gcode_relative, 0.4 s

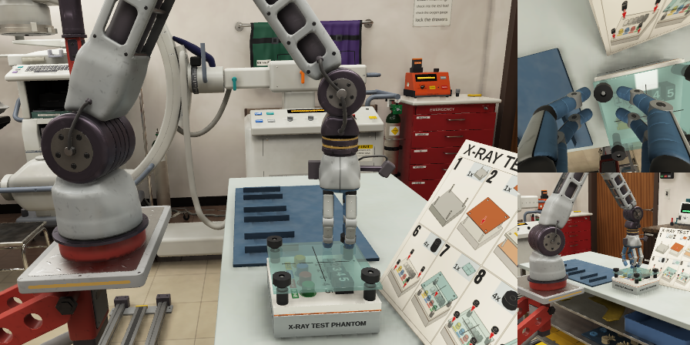R 717 -91 100, 1 1 -100, -22 -98 -1, 37, tips 18 -26 146, 18 27 146, -18 26 147, -18 -26 147. Base. Camera 540 -774 405, 5 96 -26, 100 -6 -3

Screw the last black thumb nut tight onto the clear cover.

G91 G1 X5.1 Y-14.0 Z0.3 A-0.4 B-0.1 C51.4 S37.0
